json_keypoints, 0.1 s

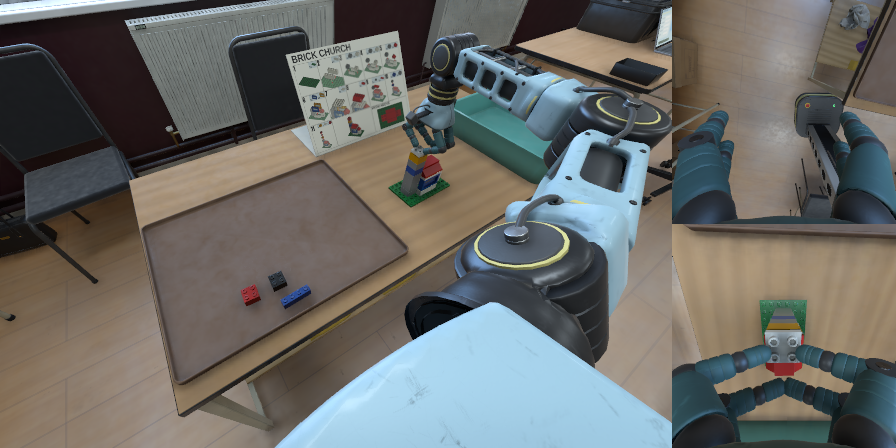R 376 -629 141, 2 0 -100, 98 -17 1, 20, tips 19 -18 109, 19 18 108, -19 6 108, -19 -6 108. L 397 338 315, 0 0 -100, 0 -100 0, 112, tips 19 66 131, 19 -66 131, -19 -66 131, -19 66 131. Head -44 50. Camera 107 -54 558, 46 -45 -77, -70 -72 0
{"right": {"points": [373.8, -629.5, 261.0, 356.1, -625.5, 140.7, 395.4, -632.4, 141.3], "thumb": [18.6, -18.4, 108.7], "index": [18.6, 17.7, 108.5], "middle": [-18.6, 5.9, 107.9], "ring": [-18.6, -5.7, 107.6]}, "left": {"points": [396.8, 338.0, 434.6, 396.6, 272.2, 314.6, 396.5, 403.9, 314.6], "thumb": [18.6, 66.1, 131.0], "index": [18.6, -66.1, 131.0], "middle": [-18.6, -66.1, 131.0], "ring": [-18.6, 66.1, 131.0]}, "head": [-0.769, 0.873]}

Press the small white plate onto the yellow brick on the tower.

{"right": {"points": [374.1, -628.9, 253.5, 363.5, -626.3, 133.4, 388.3, -630.6, 133.7], "thumb": [18.6, -14.2, 106.2], "index": [18.6, 10.8, 104.1], "middle": [-18.6, 1.5, 104.7], "ring": [-18.6, -1.0, 104.4]}, "left": {"points": [396.9, 338.5, 434.5, 396.7, 272.5, 314.6, 396.6, 404.2, 314.4]}}
